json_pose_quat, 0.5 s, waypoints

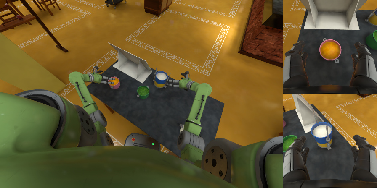R 616 -165 988, 67 49 -57, 59 -81 0, 126, tips 18 -71 147, 18 71 147, -18 71 147, -18 -71 147. L 548 405 964, 67 -29 -68, -40 -92 0, 126, tips 18 74 147, 18 -74 147, -18 -74 147, -18 74 147. Base. Camera 97 13 1603, 47 9 -88, 19 -98 0
{"right": {"position": [0.616, -0.165, 0.988], "rotation": [0.145, -0.842, -0.273, -0.443], "gripper": 0.126, "thumb": [0.018, -0.071, 0.147], "index": [0.018, 0.071, 0.147], "middle": [-0.018, 0.071, 0.147], "ring": [-0.018, -0.071, 0.147]}, "left": {"position": [0.548, 0.405, 0.964], "rotation": [0.082, 0.896, -0.188, 0.393], "gripper": 0.126, "thumb": [0.018, 0.074, 0.147], "index": [0.018, -0.074, 0.147], "middle": [-0.018, -0.074, 0.147], "ring": [-0.018, 0.074, 0.147]}, "base": [0.000, 0.000, 0.000]}

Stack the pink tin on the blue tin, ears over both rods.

{"right": {"position": [0.617, -0.168, 0.991], "rotation": [0.142, -0.844, -0.275, -0.438], "middle": [-0.018, 0.072, 0.147]}, "left": {"position": [0.539, 0.403, 0.902], "rotation": [0.068, 0.908, -0.171, 0.375]}}
